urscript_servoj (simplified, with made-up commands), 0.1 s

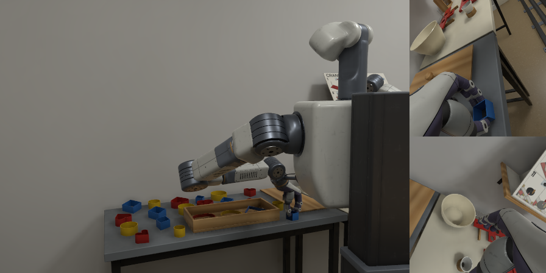R joints 76 55 -44 109 -115 99 -139, 556 -285 1141, 0 0 -100, 100 0 0, 96, tips 15 -12 123, 21 106 124, 4 106 125, -13 107 122, -28 104 102. L joints 53 41 -80 121 43 -58 29, 424 31 831, -1 0 -100, -60 80 0, 26, tips 15 -25 125, 23 -66 125, 7 -66 125, -10 -40 63, -21 -39 57. Torso joints 688. Base. Camera -766 446 1281, 99 -5 -11, -6 -100 -3
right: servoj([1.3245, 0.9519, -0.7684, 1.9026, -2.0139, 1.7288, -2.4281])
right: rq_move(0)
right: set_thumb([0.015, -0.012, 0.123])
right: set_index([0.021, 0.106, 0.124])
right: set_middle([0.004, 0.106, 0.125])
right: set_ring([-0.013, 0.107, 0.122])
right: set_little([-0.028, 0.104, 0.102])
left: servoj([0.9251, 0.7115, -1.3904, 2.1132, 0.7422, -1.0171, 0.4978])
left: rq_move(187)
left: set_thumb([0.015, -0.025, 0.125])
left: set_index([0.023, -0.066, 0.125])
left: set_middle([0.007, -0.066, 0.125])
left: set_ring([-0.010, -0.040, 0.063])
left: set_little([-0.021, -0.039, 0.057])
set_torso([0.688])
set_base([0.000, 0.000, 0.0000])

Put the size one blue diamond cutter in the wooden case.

left: servoj([0.9494, 0.7150, -1.3745, 2.1383, 0.7714, -1.0470, 0.5036])
left: rq_move(226)
left: set_thumb([0.016, -0.035, 0.123])
left: set_index([0.023, -0.060, 0.125])
left: set_middle([0.006, -0.061, 0.124])
left: set_ring([-0.010, -0.040, 0.060])
left: set_little([-0.020, -0.040, 0.055])
set_base([0.000, 0.000, -0.0001])
